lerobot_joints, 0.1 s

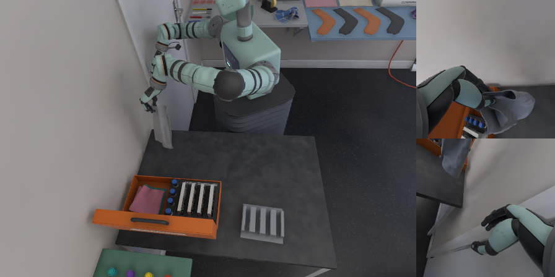R joints 49 61 -19 133 103 -111 74, 426 -185 222, 0 0 -100, 89 46 0, 36, tips 13 15 104, 18 64 105, 3 64 105. L joints 127 63 -101 109 108 -87 114, 524 145 307, 1 0 -100, -97 -25 0, 0, tips 13 -30 105, 17 -40 105, 3 -36 104. Torso joints 245. Base. Camera 490 881 1010, -15 -58 -80, -93 35 -8
{"right_j1.pos": 48.9, "right_j2.pos": 61.0, "right_j3.pos": -18.6, "right_j4.pos": 133.3, "right_j5.pos": 102.8, "right_j6.pos": -111.0, "right_j7.pos": 74.1, "right_grip.pos": 44, "right_thumb_x.pos": 12.9, "right_thumb_y.pos": 15.5, "right_thumb_z.pos": 104.0, "right_index_x.pos": 17.8, "right_index_y.pos": 63.7, "right_index_z.pos": 105.1, "right_middle_x.pos": 3.2, "right_middle_y.pos": 63.6, "right_middle_z.pos": 104.9, "left_j1.pos": 127.4, "left_j2.pos": 62.6, "left_j3.pos": -101.5, "left_j4.pos": 109.3, "left_j5.pos": 107.9, "left_j6.pos": -86.9, "left_j7.pos": 113.9, "left_grip.pos": 0, "left_thumb_x.pos": 12.6, "left_thumb_y.pos": -29.6, "left_thumb_z.pos": 104.8, "left_index_x.pos": 17.3, "left_index_y.pos": -39.8, "left_index_z.pos": 104.7, "left_middle_x.pos": 2.7, "left_middle_y.pos": -36.4, "left_middle_z.pos": 104.5, "t1.pos": 244.6, "forward.pos": 0.0, "left.pos": 0.0, "turn_left.pos": 0.0}

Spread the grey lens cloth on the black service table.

{"right_j1.pos": 48.9, "right_j2.pos": 61.0, "right_j3.pos": -18.6, "right_j4.pos": 133.3, "right_j5.pos": 102.8, "right_j6.pos": -111.0, "right_j7.pos": 74.1, "right_grip.pos": 44, "right_thumb_x.pos": 13.0, "right_thumb_y.pos": 15.2, "right_thumb_z.pos": 104.0, "right_index_x.pos": 17.8, "right_index_y.pos": 63.9, "right_index_z.pos": 105.1, "right_middle_x.pos": 3.1, "right_middle_y.pos": 62.9, "right_middle_z.pos": 104.6, "left_j1.pos": 127.4, "left_j2.pos": 62.6, "left_j3.pos": -101.5, "left_j4.pos": 109.3, "left_j5.pos": 107.9, "left_j6.pos": -86.9, "left_j7.pos": 113.9, "left_grip.pos": 0, "left_thumb_x.pos": 14.9, "left_thumb_y.pos": -52.1, "left_thumb_z.pos": 95.3, "left_index_x.pos": 16.0, "left_index_y.pos": -25.8, "left_index_z.pos": 98.1, "left_middle_x.pos": 4.2, "left_middle_y.pos": -30.4, "left_middle_z.pos": 100.9, "t1.pos": 244.6, "forward.pos": 0.1, "left.pos": -0.1, "turn_left.pos": 0.0}
